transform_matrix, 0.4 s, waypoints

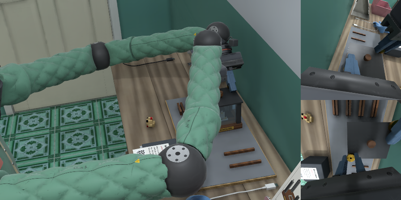R 800 188 921, 0 0 -100, 96 29 0, 23. L 898 250 917, 5 -77 -64, -100 -6 0, 0. Camera 518 -1003 1732, 6 84 -54, 99 -14 -9
right matrix: -0.287 0.958 -0.002 0.800 0.958 0.287 -0.004 0.188 -0.003 -0.003 -1.000 0.921; gripper: 0.023
left matrix: 0.038 -0.998 0.047 0.898 -0.638 -0.060 -0.768 0.250 0.769 -0.001 -0.639 0.917; gripper: 0.000

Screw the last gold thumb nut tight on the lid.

right matrix: 0.549 0.836 0.005 0.800 0.836 -0.549 -0.002 0.188 0.001 0.005 -1.000 0.920; gripper: 0.018
left matrix: 0.039 -0.998 0.046 0.898 -0.640 -0.060 -0.766 0.250 0.767 0.001 -0.641 0.915
